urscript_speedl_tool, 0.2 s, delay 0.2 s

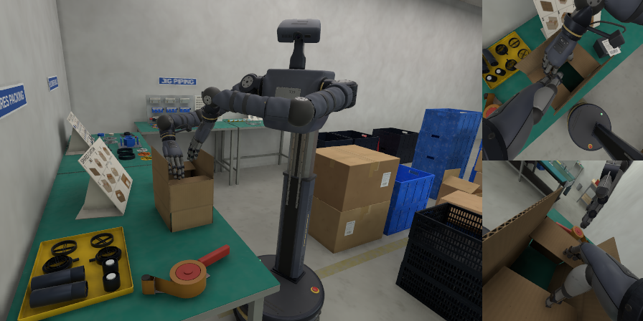R -258 413 1105, 0 100 0, 51 0 -86, 96, tips 16 -8 124, 21 105 124, 4 106 126, -12 107 122, -28 104 102. L -104 284 1079, 44 77 46, 83 -55 12, 30, tips 56 -104 74, 27 -144 96, 5 -153 102, -18 -145 98, -40 -123 85. Base. Camera 625, 1 30 95, 100 -5 0

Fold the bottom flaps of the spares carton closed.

speedl(in_tool([0.000, 0.000, 0.000, 0.00, 0.00, 0.00]), a=5) # right
rq_move(0) # right
set_thumb([-0.003, -0.006, 0.000]) # right
set_index([0.000, 0.000, 0.000]) # right
set_middle([0.000, 0.000, 0.000]) # right
set_ring([0.000, 0.000, 0.000]) # right
set_little([0.000, 0.000, 0.000]) # right
speedl(in_tool([-0.003, -0.003, 0.112, 1.06, -0.38, -0.01]), a=5) # left
rq_move(176) # left
set_thumb([0.000, 0.000, 0.000]) # left
set_index([0.000, 0.000, 0.000]) # left
set_middle([0.000, 0.000, 0.000]) # left
set_ring([0.000, 0.000, 0.000]) # left
set_little([0.000, 0.000, 0.000]) # left
set_base([0.000, 0.000, 0.00])
